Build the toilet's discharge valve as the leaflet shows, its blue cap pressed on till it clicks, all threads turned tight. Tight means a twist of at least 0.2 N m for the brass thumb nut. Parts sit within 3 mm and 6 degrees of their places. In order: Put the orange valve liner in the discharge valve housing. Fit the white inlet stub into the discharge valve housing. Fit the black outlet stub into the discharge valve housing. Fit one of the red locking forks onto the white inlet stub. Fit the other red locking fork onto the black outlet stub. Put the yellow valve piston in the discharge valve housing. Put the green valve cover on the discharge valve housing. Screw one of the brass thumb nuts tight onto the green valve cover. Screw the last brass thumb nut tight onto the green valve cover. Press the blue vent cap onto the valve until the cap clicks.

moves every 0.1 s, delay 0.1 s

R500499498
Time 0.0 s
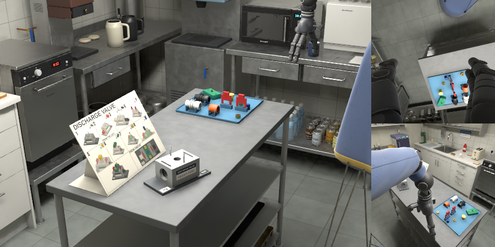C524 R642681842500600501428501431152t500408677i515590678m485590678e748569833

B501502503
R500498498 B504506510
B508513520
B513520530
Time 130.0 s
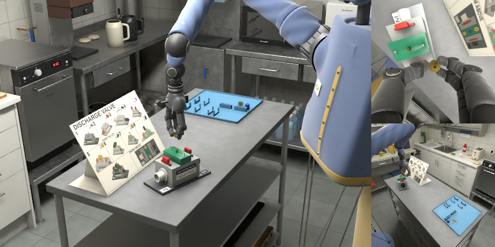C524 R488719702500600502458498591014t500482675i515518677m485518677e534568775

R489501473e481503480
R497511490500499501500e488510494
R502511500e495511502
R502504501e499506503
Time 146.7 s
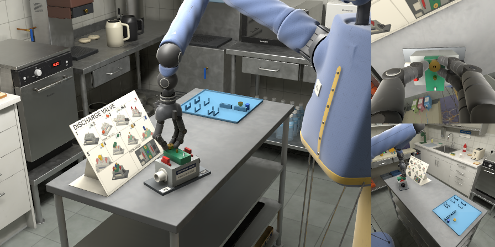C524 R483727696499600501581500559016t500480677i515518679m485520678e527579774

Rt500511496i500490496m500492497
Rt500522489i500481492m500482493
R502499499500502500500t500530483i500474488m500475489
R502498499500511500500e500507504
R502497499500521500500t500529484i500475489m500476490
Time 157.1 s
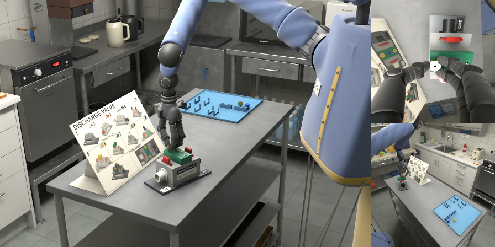C524 R484727697499600501555501417011t500483675i515518677m485516677e527573771

R502497499500527500500
R502497499500526500500
R502497499500520500500
R501498499500499500500i500479491m500476489
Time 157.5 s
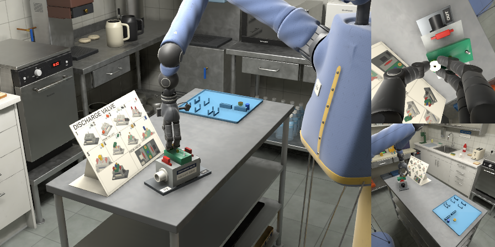C524 R484727697499600501523501403012t500483675i515517677m485517677e528575772

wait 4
Rt500525488i500481492m500478491
R501497499t500512495i500491497m500490496
Rt500499500i500501500m500501500
Rt500498500i500502500m500502500
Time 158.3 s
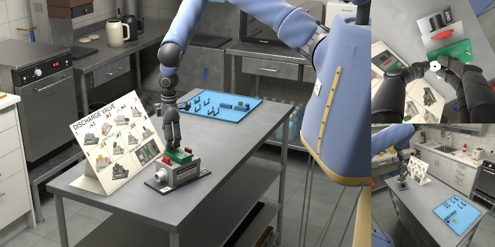C524 R484727697499600501530501405017t500480676i515520678m485519678e528574772

Rt500497500i500503500m500503500
hold
R501496499
R502487499t500498500i500502500m500502500
R503478501500499500500i500502499
R510484516500493500500t500498500m500502500
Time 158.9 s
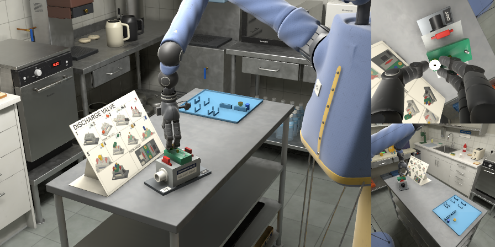C524 R484724697499600501530501405021t500479676i515522678m485521678e530571773

R517496534500486500500t500497500i500501500m500502500
R522504546500480500500t500497501i500501501m500502500e535514544
R523505549500476500500
R524506549500475500500t500498501
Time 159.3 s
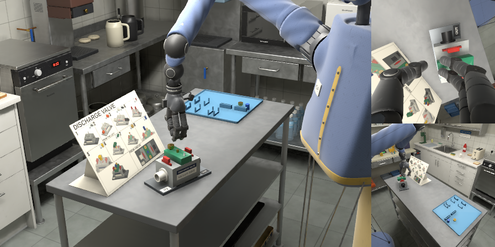C524 R492723713499600500552501414026t500475676i515524678m485523678e545575789

R522504548500477500500m500501500
R523504548501478500500
R523505547501478500500
R520504541501481500500
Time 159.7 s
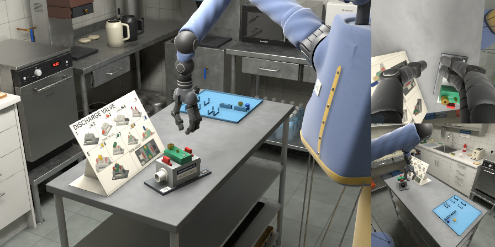C524 R502725734499600499578500437028t500474677i515524678m485524678e567584807

R516503535501484500500
R514503531502486500500e534528524
R512502525502488500500e528527519
R510501520501491500500e524526515
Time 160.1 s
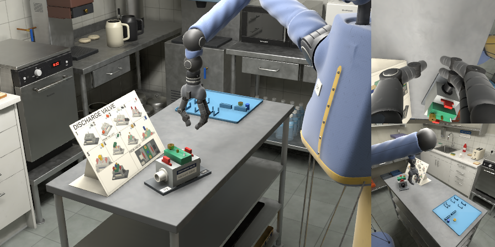C524 R509727749499600499591500457028t500474677i515524678m485524678e583596817

R508500517501492500500e524528515
R508500516501493500500e519521510
R509501516501493500500e516503505
R509500516501492500500e513487501
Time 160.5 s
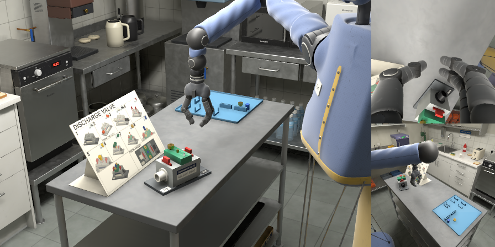C524 R512728757499600499595500469028t500474677i515524678m485524678e592603821

R511501521501489500500e514469497
R514502528501487500500e515457493
R516502532501486500500e517461493
R518503539500483500500e520464493
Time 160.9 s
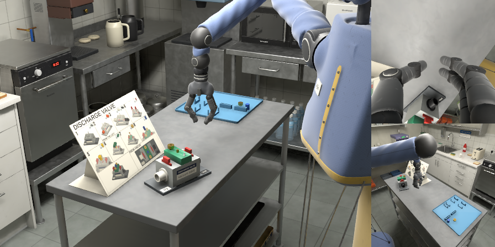C524 R517730765500600499599500483028t500474677i515524678m485524678e596592820

R521504545500479500500
R524505549500478500500e516461488
R523505549500478501500e512464487
R523504549500477501500
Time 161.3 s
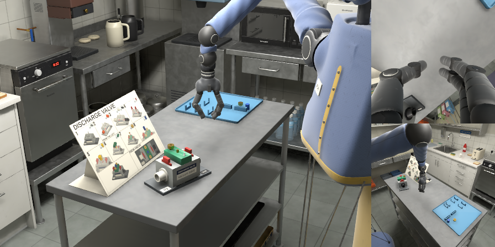C524 R527732787501600499599499516028t500474677i515524678m485524678e605572814

R523504549501477500500
R523505549501478500500
R523506549500478500500
R523505549500477501500
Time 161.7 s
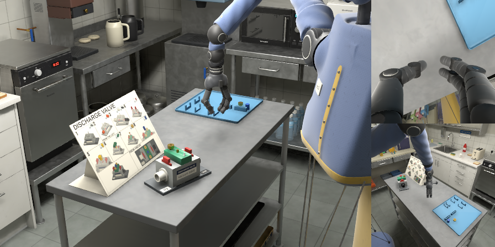C524 R538735808501600500588499547028t500474677i515524678m485524678e609564810

R524505549501477501500
R524504548501478501500
R524505548501478500500
R523505548501477500500
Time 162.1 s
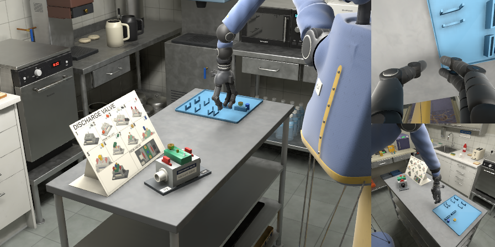C524 R548738830501600500567499574028t500474677i515524678m485524678e610561809

R523505548501477500500
R524505549501478501500
R524505549501478501500
R525505549501477501500
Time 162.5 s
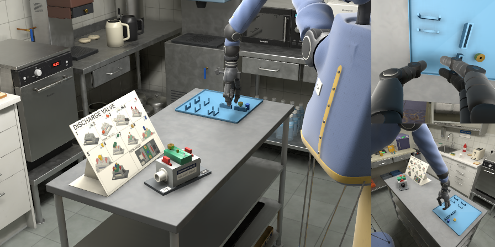C524 R557740848501600501543499590028t500474677i515524678m485524678e608561809

R524505548501478501500
R523506546501478501500
R521508542502479500500
R515512529502486500500e487523509
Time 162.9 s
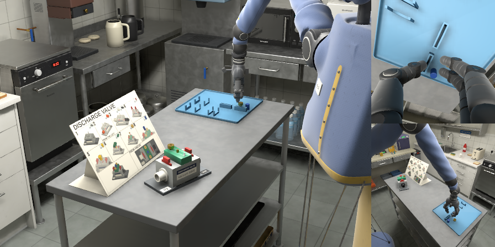C524 R568743869500600501510499599028t500474677i515524678m485525678e605565810

R509516514501494500500e484522507
R504511504e487517505
Re495511504
R501498498
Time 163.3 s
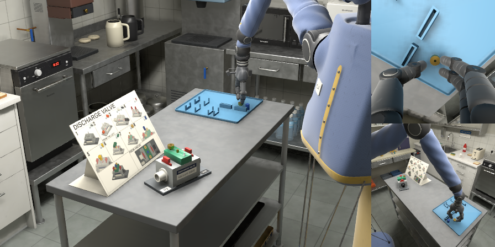C524 R572749878501600502496498600028t500474677i515524678m485525678e599571812

hold
hold
hold
R498505500500500501500e490513504
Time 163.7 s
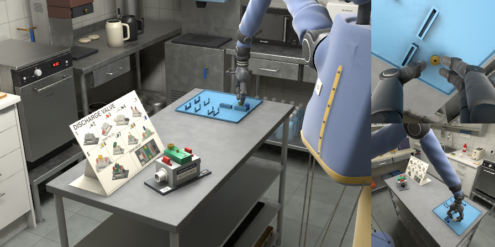C524 R572749878501600502497498600028t500474677i515524678m485525678e599571812

R497510501e483517504
R498512500e484519504
R500511500e489517504
hold
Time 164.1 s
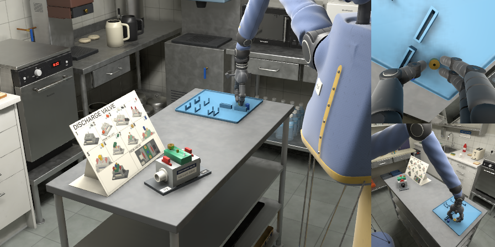C524 R571754878500600502496498600028t500474677i515524678m485525678e593575813

R501499499
hold
hold
Rt500505500i500496500m500496500
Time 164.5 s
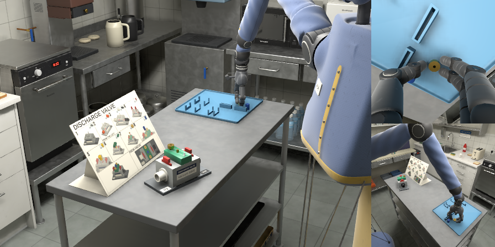C524 R571755878500600502496498600028t500474677i515524678m485525678e593575813

hold
Rt500505500i500496500m500496500
Rt500505500i500495500m500495500
Rt500501500
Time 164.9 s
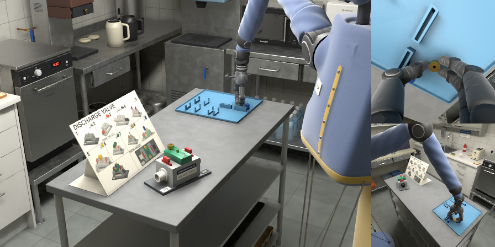C524 R571755878500600502496498600020t500479677i515521678m485521678e593575813

Rt500503499i500499500m500499500
Rt500508497i500496498m500495498
Rt500514494i500492496m500492496
R501497500t500515494i500490496m500489496
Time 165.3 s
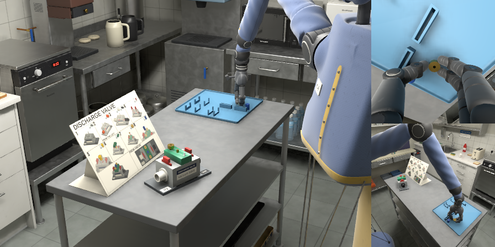C524 R571755878500600502496498600016t500481677i515519678m485520678e593575813

R502486500m500488496e492499497
R501475497e485489490
R495470483500499500500e486480486
R490472466500498500500
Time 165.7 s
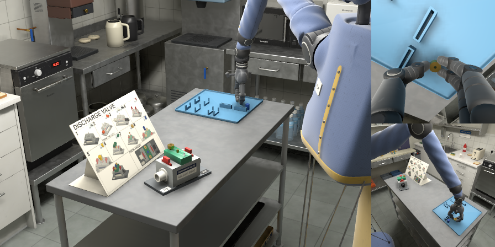C524 R571750879500600502496498600014t500482676i515518677m485520678e590571810

R487478455
R486485450499498500500
R484490448
R483492448499498500500
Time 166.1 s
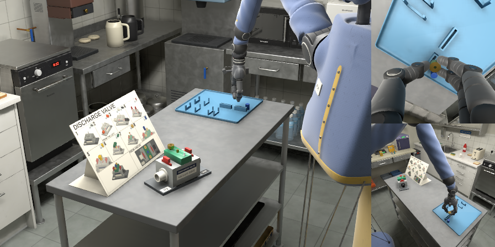C524 R564740858499600503493497600014t500482676i515518677m485520678e585556800

R483492448
R483491446499499500500
R484490446499499500500
R484491447499498500500
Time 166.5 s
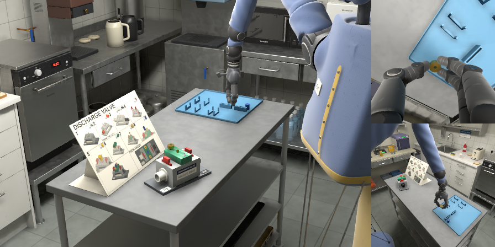C524 R555738836499600502492498600014t500482676i515518677m485520678e581548793

R484491447499498500500
R484491447e500495496
R484491447500499500500e500496497
R484491448500498500500e494496493
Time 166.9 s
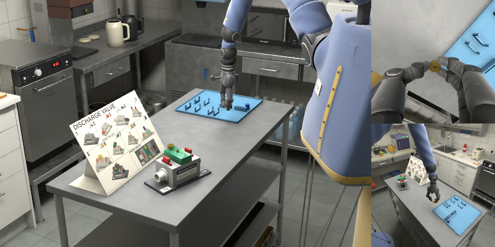C524 R548735816499600502490498599014t500482676i515518677m485520678e580544789

R484491447499498500500e488496490
R483491446499498500500
R483491447
R485492448499499500500e497504502
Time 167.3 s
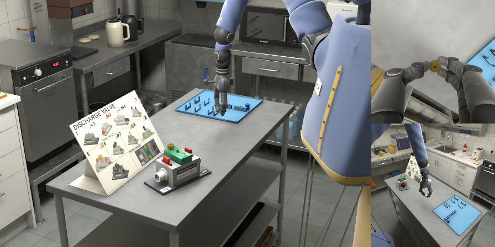C524 R538732791499600502487498599014t500482676i515518677m485520678e575540783

R484491447499498500500m500487495e508512515
R484491448e503514514
R484491448500499500500e499517515
R484491447500498500500e489515508
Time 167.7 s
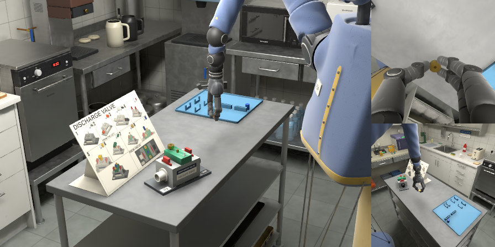C524 R530729769499600502485498599014t500482676i515518677m485519678e576544787

R483491447e478508495
R483492447499499500500e476511496
R484492447499498500500e479516501
R485491447e476513495
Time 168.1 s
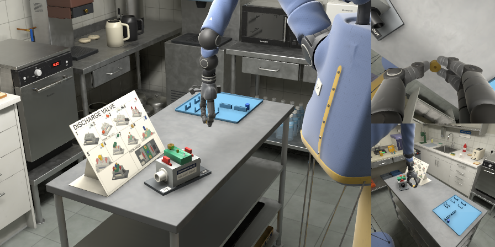C524 R521726746499600502483498598014t500482676i515518677m485519678e565548785

R485491448e474516494
R484491448499498500500e472515491
R483492448e471517492
R483491446499498500500e469521492
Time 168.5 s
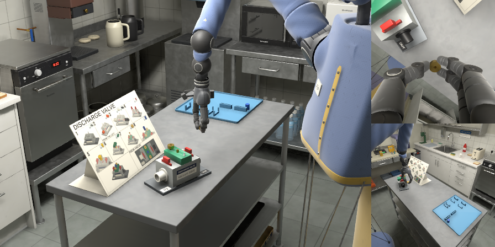C524 R513722724499600501480499598014t500482676i515518677m485519678e552553779

R484491447e470520490
R484491448500499501500e469520487
R484492448500498501500e468522485
R484492447e468517480
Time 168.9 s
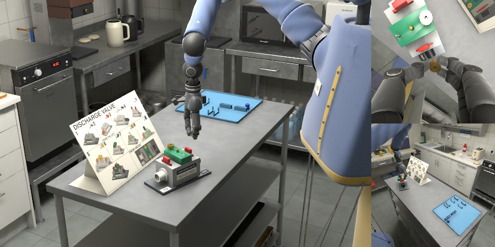C524 R505719701499600502478498598014t500482676i515517677m485519678e537560771

R484492449499499500500e470509473
R485494454499499500500e473514479
R492505472e480521492
R498515491
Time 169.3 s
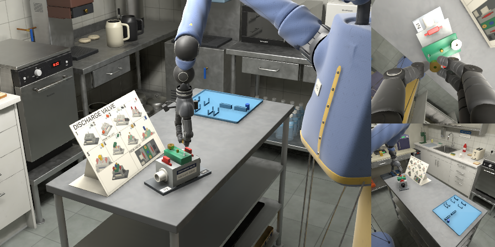C524 R497717681499600501476499597014t500482676i515517677m485519678e525565761

R501512501
hold
hold
R502498498t500508498i500495499m500490497
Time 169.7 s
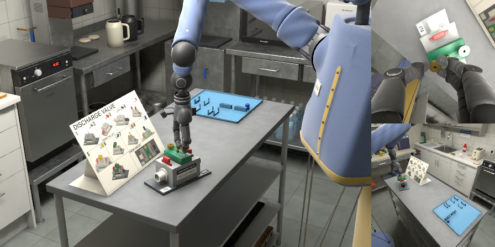C524 R497722681499600501476499597014t500482676i515517677m485519678e523567761

hold
hold
R501502498501499499500t500509497
R502504497503499498500
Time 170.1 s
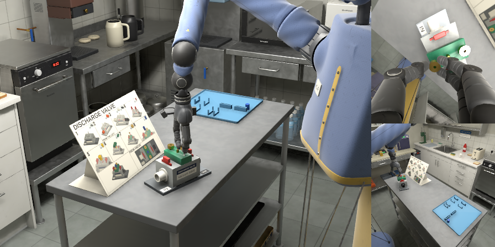C524 R497722680499600501476499597014t500481677i515517677m485519678e522567760

R502505497
R502505498
R502506500
R502505500500503500500
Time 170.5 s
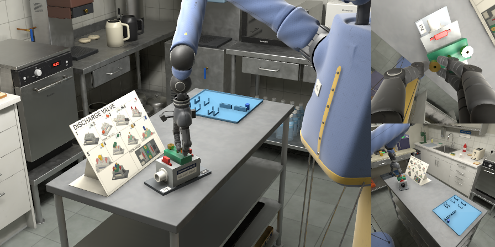C524 R498725680501600503475497597014t500481677i515518677m485519678e520568757

R501504499500516500500
R500502499500529500500e499510507
R499500499500536500500t500509496m500490496
R499500500500538500500t500511496i500493498m500489496e501512511
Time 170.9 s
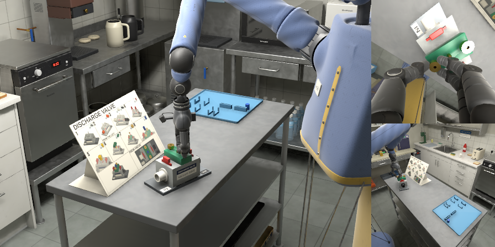C524 R497727680502600503504497600014t500482677i515518677m485519678e519571758

R500500500500538500500t500512495i500492497m500488495
R500499500500538500500m500487495
R500499500500538500500t500512495e502511511
R500499501500538500500
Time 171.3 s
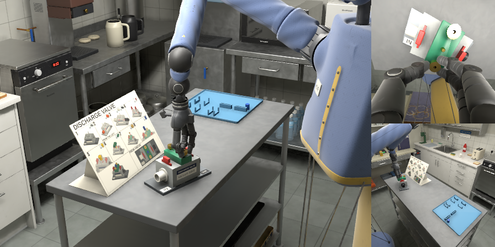C524 R497727680503600501557498582013t500482676i515517677m485519678e520574762

R500499501500537501500
R500499501501535501500e503509512
R500499500500522500500
R500499500500508500500
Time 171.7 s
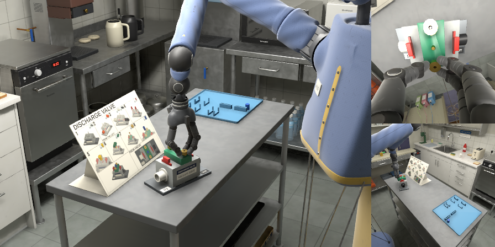C524 R497727681502600499590498543013t500482676i515517677m485519678e521577766

hold
hold
R501498499500500500500
hold
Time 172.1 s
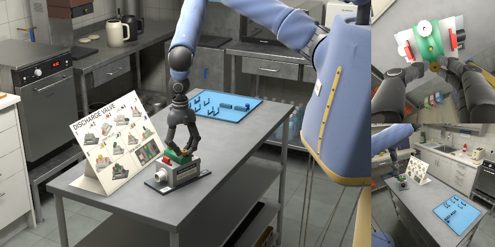C524 R497727681502600499592498540013t500482676i515517677m485519678e521577766

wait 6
Ri500493498m500488495
Rt500506498i500497499m500494498
Rt500499500i500501500m500501500
Rt500498500i500501500m500501500
Rt500497500i500502500m500502500
R502499499i500502500m500502500
Ri500502500
Rt500499500i500502500
